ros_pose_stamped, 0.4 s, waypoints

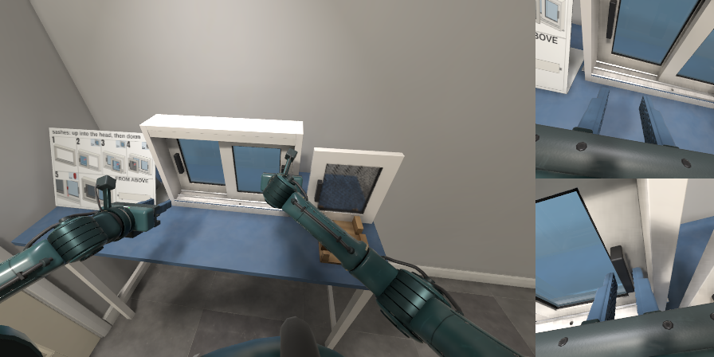R 638 24 174, 87 0 -48, -1 -100 -1, 22. L 469 353 184, 88 -1 -47, -1 -100 1, 40. Base. Head 7 38. Camera 115 10 576, 78 9 -61, 12 -99 0
right_pose: {position: {x: 0.6376, y: 0.0240, z: 0.1739}, orientation: {x: -0.861, y: 0.006, z: -0.508, w: 0.004}}
right_gripper: {position: 0.0217}
left_pose: {position: {x: 0.4687, y: 0.3526, z: 0.1836}, orientation: {x: 0.858, y: 0.001, z: 0.513, w: 0.008}}
left_gripper: {position: 0.0399}
base: {forward: 0.0000, left: 0.0000, turn_left: 0.000}
head: {pan: 0.119, tilt: 0.660}

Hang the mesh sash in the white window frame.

right_pose: {position: {x: 0.5687, y: 0.0141, z: 0.1785}, orientation: {x: -0.862, y: 0.006, z: -0.508, w: 0.004}}
left_pose: {position: {x: 0.4860, y: 0.2701, z: 0.1772}, orientation: {x: 0.858, y: 0.000, z: 0.513, w: 0.008}}
base: {forward: 0.0000, left: 0.0001, turn_left: 0.000}
